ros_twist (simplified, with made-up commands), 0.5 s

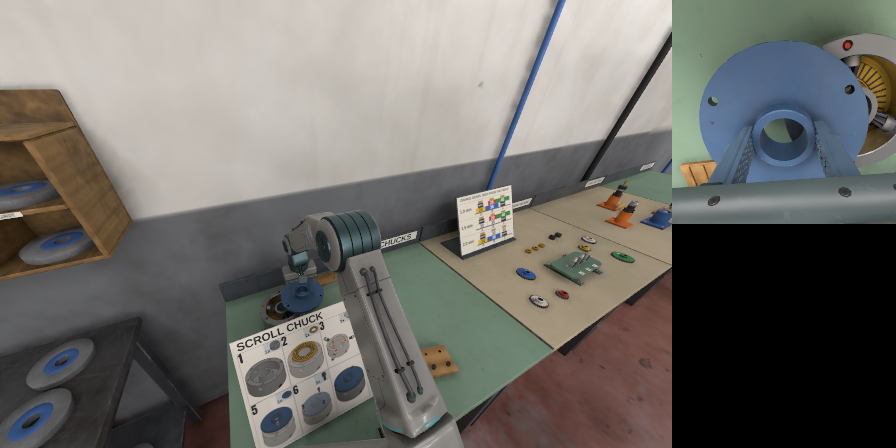R 599 228 116, 0 0 -100, -29 96 0, 54. Base. Camera 15 144 772, 84 -6 -53, -7 -100 0

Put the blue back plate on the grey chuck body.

twist: {linear: {x: -0.004, y: 0.005, z: 0.002}, angular: {x: 0.00, y: 0.00, z: 0.00}}
gripper: {position: 0.044}
cmd_vel: {linear: {x: 0.000, y: 0.000}, angular: {z: 0.000}}
